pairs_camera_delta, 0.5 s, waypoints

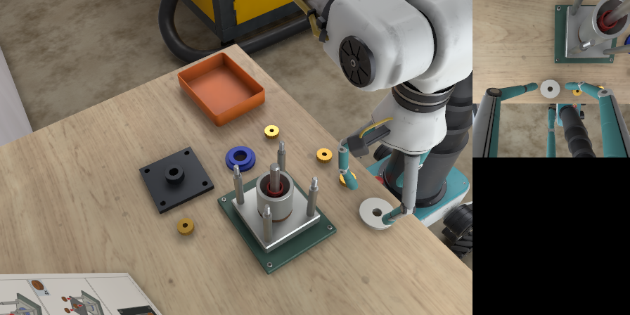R 217 55 608, 7 61 79, -2 -79 61, 68, tips 0 -40 200, 35 21 200, -35 20 200. Camera 594, -8 -61 -79

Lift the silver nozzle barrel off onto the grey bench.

position x=-123 y=-76 z=-92 rotation rx=+0.0 ry=+0.2 rz=-0.1 grip=-1 index index_x=+0 index_y=+0 index_z=+0 middle middle_x=+0 middle_y=+0 middle_z=+0
